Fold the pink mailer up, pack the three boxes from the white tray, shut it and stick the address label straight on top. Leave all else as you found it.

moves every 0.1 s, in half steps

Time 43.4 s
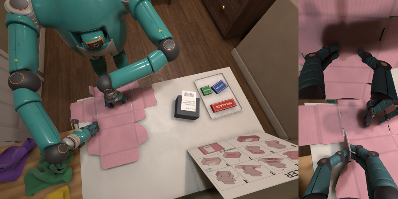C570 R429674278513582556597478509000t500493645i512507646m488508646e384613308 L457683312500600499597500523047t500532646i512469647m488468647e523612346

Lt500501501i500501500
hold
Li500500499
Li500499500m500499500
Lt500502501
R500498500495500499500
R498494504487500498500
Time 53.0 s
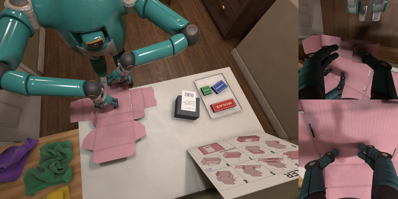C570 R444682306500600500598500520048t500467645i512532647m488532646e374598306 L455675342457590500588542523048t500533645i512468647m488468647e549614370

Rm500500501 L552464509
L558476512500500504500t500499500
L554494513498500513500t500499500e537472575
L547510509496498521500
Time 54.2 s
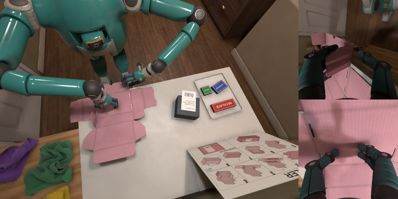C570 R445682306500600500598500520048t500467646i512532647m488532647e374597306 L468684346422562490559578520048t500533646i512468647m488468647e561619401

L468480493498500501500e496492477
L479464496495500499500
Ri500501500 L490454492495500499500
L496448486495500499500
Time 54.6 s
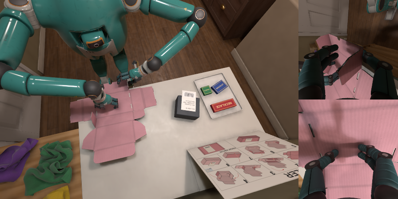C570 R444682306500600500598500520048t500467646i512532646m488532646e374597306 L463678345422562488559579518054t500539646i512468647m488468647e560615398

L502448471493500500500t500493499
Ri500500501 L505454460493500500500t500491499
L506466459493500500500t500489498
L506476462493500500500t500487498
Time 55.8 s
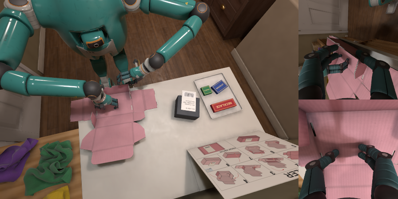C570 R445682306501600499598500520047t500468645i512532647m488532647e374597306 L467668339424563485562577515043t500527645i512468647m488468647e561610399

L545512525505502493500t500503501
Rt500499501 L538510517504502495500t500503501
L521508508t500504500
L508504502502500499500t500503500
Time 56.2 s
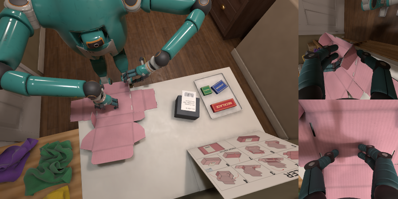C570 R445682306501600500598499520047t500467645i512532646m488532646e374597306 L475670343426566488565575517046t500531645i512468647m488468647e562606405

Rt500499502
Rm500500501 Lt500501500
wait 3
L501502497
Rt500498501
hold
L501500497
hold
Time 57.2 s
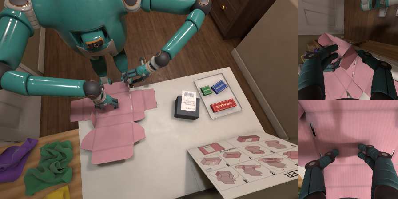C570 R445682306501600499598499520047t500467645i512532647m488532647e374597306 L475671343426567488565574517048t500533645i512468647m488468647e562606405

L504500491499500498500
Rm500501500 L510498478497500499500e498496489
L520494458495500499500
L531492438491502496500
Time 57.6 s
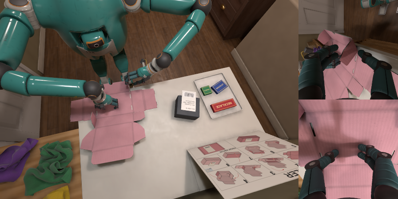C570 R445682306501600499598500520047t500467645i512532647m488532647e374598306 L477670339427567486565574515048t500533645i512468647m488468647e562606403

Rt500498502 L538490422487502494500
Rt500497502 L542488413487502494500
Ri500501500 L545488411487502494500
L544490409485502495500e488514460
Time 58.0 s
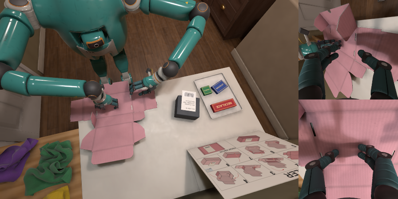C570 R445682306500600499598500520047t500468646i512532647m488532647e375597306 L486667321430569481569572507048t500533645i512468647m488468647e560610396

Rt500497501 L542492410485502495500e486512457
L542494413487502494500
L535508421490500494500
Rt500497501 L526526429491500496500
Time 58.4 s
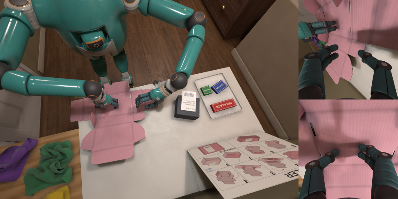C570 R445682306500600499598500520048t500467645i512532647m488532647e375597306 L495667302432569476571570499048t500533645i512468647m488468647e557614386

L512542442
Rm500501500 L498550457
L484542472
L472524484
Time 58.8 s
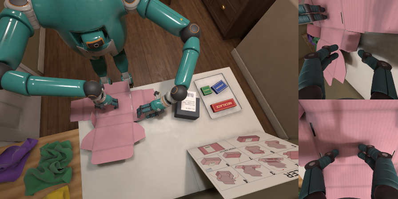C570 R445682306500600499598500520048t500467645i512532646m488532646e375597306 L495676292432569475572570497048t500533645i512468647m488468647e552622378

Rt500496502 L466500494501498497500e496490489
L464478505501498495500
Ri500500501 L462462511504498491500
Ri500499500 L460458514509498483500
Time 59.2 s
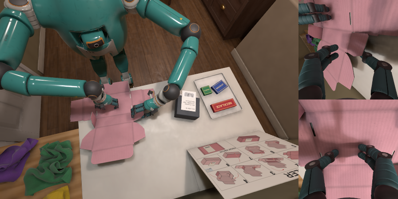C570 R445682306500600499598500520048t500467646i512532647m488532646e375597306 L487672293435572475575567499049t500534645i512468647m488468647e551617376

Ri500499500 L453460511513496479500
Ri500501500m500499500 L442468504515496478500
L437482495514496476500t500498500
L435498487512496477500
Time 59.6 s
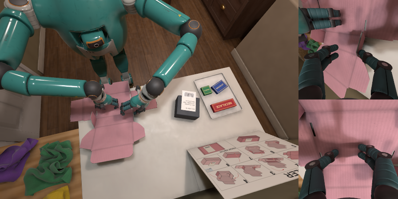C570 R445682306500600499598500521048t500467646i512532647m488532647e375597306 L476666294450584481585552507050t500535646i512468647m488468647e547609367

L439514480510498482500e449486437
L448526475509498488500t500497500
L461534474505498493500
Rt500496501 L475540473
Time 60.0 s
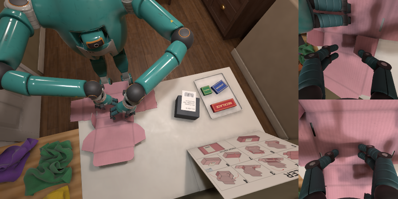C570 R445682306500600499598500521048t500467646i512532647m488532647e375597306 L465670290459590485590542511048t500533646i512468647m488468647e536608355

L486540476
L493532481500500500500
L496522486
L498512492
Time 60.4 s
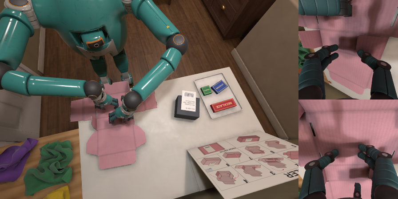C570 R445682306500600499598500521048t500467645i512532646m488532646e375597306 L463677286460590485590542511047t500532646i512468647m488468647e532612352

Rm500501500 L501506497t500501500
hold
L502500499
L504496502t500502500
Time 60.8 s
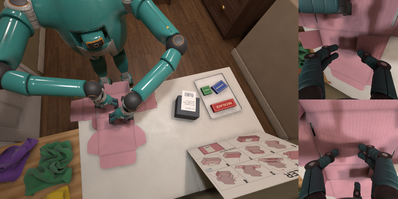C570 R445682306500600499598500521048t500467645i512532646m488532646e375597306 L463677286460590485590542511047t500532645i512468647m488468647e532612352

L509482511t500502500
L515466521t500502500
L525456527
L535456528t500501500
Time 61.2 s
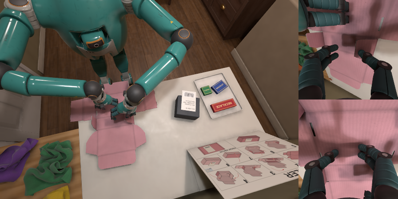C570 R445682306500600499598500521048t500467645i512532646m488532646e375597306 L467669291460590485590542511049t500534645i512468647m488468647e537609356

L543462526e536470534
L547474521t500499500e532476535
L543486514
L529494506
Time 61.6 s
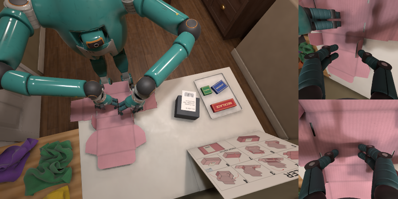C570 R445682306500600499598500521048t500467645i512532646m488532646e375597306 L477664295460590485590542511048t500533645i512468647m488468647e544604363

L514500504
hold
hold
Rm500500501
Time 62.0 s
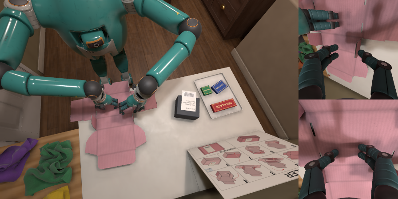C570 R445682306500600499598500521048t500467645i512532646m488532646e375597306 L478664296460590485590542511048t500533645i512468647m488468647e545604364

hold
L502502496504500500500
Rt500497502 L503504494509500499500
L506508487517502497500
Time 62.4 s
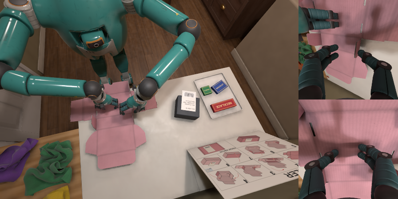C570 R445682306501600499598500521048t500467646i512532647m488532647e375597306 L478664295460591490590541513048t500533645i512468647m488468647e544604363

L511510484526502494500
L512512481533502492500
L512514481535502493500
Rm500500499 L513514479535502493500t500495500i500505500m500505500
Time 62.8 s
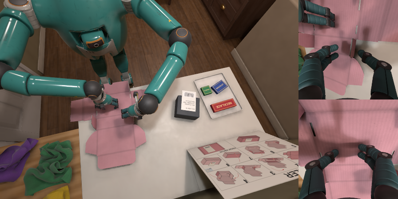C570 R445682306500600499598500521048t500467646i512532647m488532647e375597306 L481667292465593513592532520048t500533645i512468647m488468647e534605353

L513516479535502493500
L511516480534502494500t500495500i500505500m500505500
L509516483526502494500t500495500i500505500m500505500
Ri500499500 L506516490518500494500t500495500i500505500m500505500
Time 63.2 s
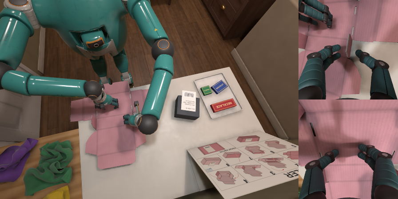C570 R445682306500600499598500521048t500467646i512532647m488532646e375597306 L483670289469589534594523525035t500526645i512474647m488474647e516608342

Rm500500501 L503518494510500497500t500495500i500505500m500505500
Rt500489501i500506500m500506501 L500518496t500495500i500505500m500505500
Rt500488501i500507500 L496518498t500495500i500505500m500505500
R495518503t500487500i500508500m500506500 L496516498t500495500i500505500m500505500
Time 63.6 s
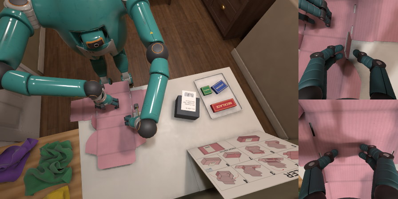C570 R445682306500600499598500521054t500465645i512537647m488535647e375597306 L483673289470588537594522526023t500520645i512480647m488480647e511611340

R492514502t500487500i500503500m500505500 L496514498t500495500i500505500m500505500
R492496502m500505500 L498510497t500495500i500505500m500505500
R494470501t500489501i500499500 Lt500495500i500505500m500505500
R497436499t500497500m500501500 Lt500495500i500505500m500505500
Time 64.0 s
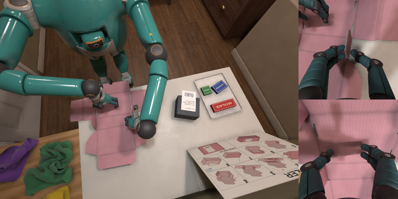C570 R444678306501600500598499521069t500453646i512539647m488540647e373596306 L482675288470588537594522526011t500514645i512486647m488486647e510612340

R496416500t500512499i500494499m500493499e481446504 Lt500495500i500505500m500505500
R483416498t500503500i500499500m500498500 Lt500495500i500505500m500505500
R463432496t500505500 Lt500495500i500505500m500505500
R440450493500500500500 Lt500495500i500505500m500505500
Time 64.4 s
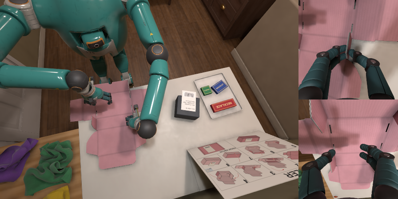C570 R439661306502600500598498520060t500459646i512537646m488537647e367586307 L483675288470588536594522526001t500509646i512491647m488491647e511612340

R419468492 Lt500499500i500503500m500501500
R410480493i500501500m500501500e414484516 Lt500492496i500506497m500506497
R407486492e411482522 Lt500484491i500512494m500512494
R417488493503506498500 Lt500479488i500516492m500516492
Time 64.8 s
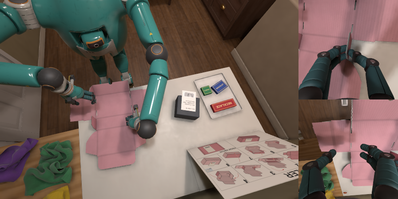C570 R419656304502600500598498520060t500461646i512538647m488538647e348581311 L482675288470588537594522526000t500507645i512492647m488492647e510612340

R434494495507512496500
R456498496512518493500 Lm500516492
R474506499517524490500
R485508497516528488500
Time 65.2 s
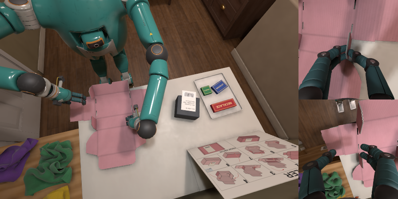C570 R410656304510599509599490504060t500461646i512538647m488538647e334582315 L482675288470588537594522526000t500507645i512493646m488492646e510612340

R487510498517530485500
R490510499517530485500
R491510501518530487500
R489510502518530487500
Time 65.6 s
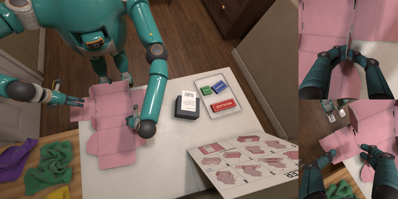C570 R408658304523596518596481479060t500461646i512538647m488538647e327586318 L482675288470588537594522526000t500507645i512493646m488492646e510612340

R488510500517530485500
R488508500517530485500
R488510500517530485500e470506520
R489510502518530487500
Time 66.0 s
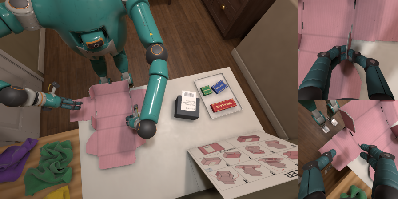C570 R406660304538590523586475455060t500461646i512538647m488538647e320588323 L482675288470588537594522526000t500507645i512493646m488492646e510612340

R489510502520530486500
R487510501519530484500
R487510501517530485500
R489510502517530485500
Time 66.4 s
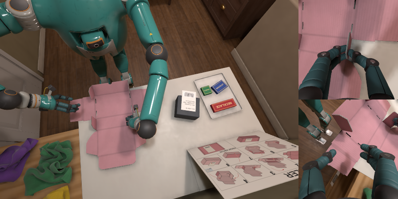C570 R404662305553581524570474433060t500461646i512538647m488538647e313590328 L482675288470588537594522526000t500507645i512493646m488492646e510612340

R489510502517530485500
R489510502517530485500
R489510502518530487500
R489510502518530487500
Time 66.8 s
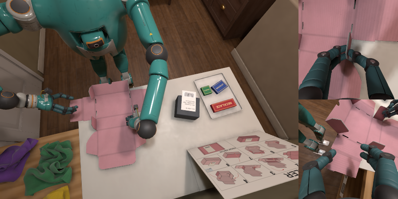C570 R402664305567572520549477416060t500461646i512538647m488538647e307593333 L482675288470588537594522526000t500507645i512493646m488492646e510612340

R490510503517530485500
R489510504517530485500
R488510503517530485500
R489510502515528486500
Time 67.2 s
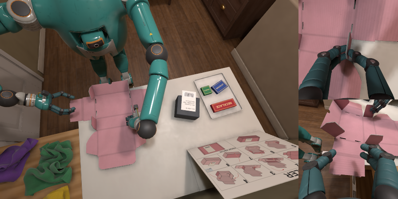C570 R400666305578562512527485405060t500461646i512538647m488538647e303594338 L482675288470588537594522526000t500507645i512493646m488492646e510612340

R492508502513522490500
R496504500509516492500
R497502499504508495500
R498502501502502499500
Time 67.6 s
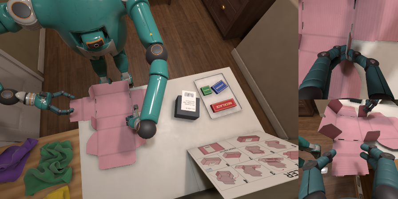C570 R399666306582557507516489402060t500461646i512538647m488538647e300595341 L482675288470588537594522526000t500507645i512493646m488492646e510612340

hold
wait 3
R501500502 L499500503i500516492
hold
hold
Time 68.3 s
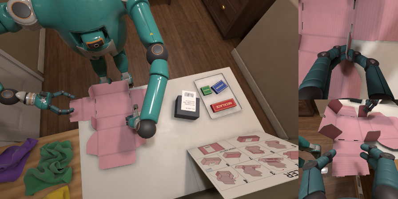C570 R399666306582557507516489402060t500461646i512538647m488538647e300595341 L482675288470588537594522526000t500507645i512493646m488492646e511612340

hold
Rt500497501i500504501m500504501
Rt500480501i500520501m500520501
Rt500458494i500538496m500538496
Rt500450485i500552486m500549488
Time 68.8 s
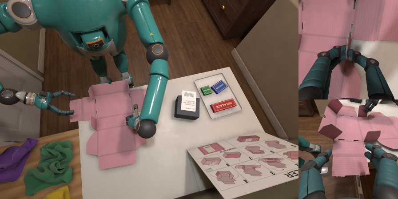C570 R399666306582557507516489402100t500440646i512557648m488557648e300595341 L482675288470588537594522526000t500507645i512493646m488492646e511612340

Rt500459480i500544482m500544482
Rt500476484i500527484m500528484
hold
hold
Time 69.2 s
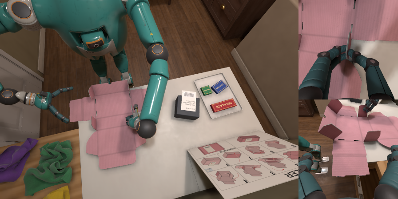C570 R399666306582557507516489402126t500404632i512601630m488601630e300595341 L482675288470588537594522526000t500507645i512493646m488492646e511612340

hold
R503504501502500499500 L499498503495500499500
R508508502501500497500 L499496505487500498500e545484518
R515514503500500496500e500526496 L499492510477500497500
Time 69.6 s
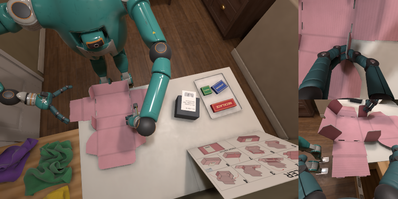C570 R400667306582556508516490402126t500398626i512601630m488602629e301596341 L482674289470590533594522525000t500507645i512493646m488492646e516610342

R521520504499500494500e500540496 L497488515472500496500
R525524504500500493500e504542491 L498486520466500494500
R527522503499500494500e507538489 L496486521462500494500
R525524504500500496500e507540491 L495492524462500494500
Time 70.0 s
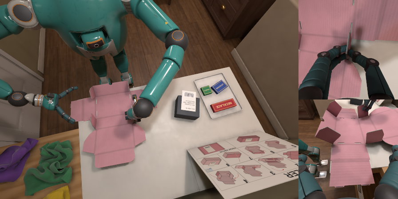C570 R405672307585553508516489402126t500398626i512600630m488602629e301605339 L482672292475596509595523519000t500507645i512493646m488492646e532605352

R523520503500500496500e503544498 L495490524464500493500
R515514503500500496500e503536501 L494492525465500495500
R508510502500500496500e503518498 L494496525465500495500
Re502506499 L496496525462500494500
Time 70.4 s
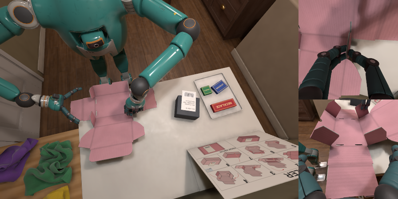C570 R409675307586550508516488402126t500398626i512600630m488602629e302612338 L481670296479596482596524513000t500507645i512493646m488492646e543600362

L496502525464500493500
L495500524464502493500
L495504524464502493500
L497506523462500494500
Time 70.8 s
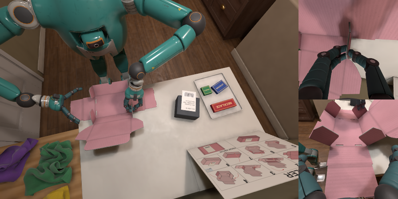C570 R409675307587549508516488402126t500398626i512600630m488602629e302612339 L480670301483588456597522506000t500507645i512493646m488492646e549601370

L497506523462500494500
L497508523462500494500
L496510521461500493500
L498514520463500492500
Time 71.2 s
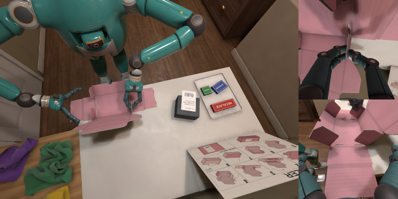C570 R409675307587549508516488402126t500398626i512600630m488602629e302612339 L479671306486573433598519500000t500507645i512493646m488492646e553609376

L497516518464500493500
L497516515468500493500
L500514512474498495500
L501510506484498496500
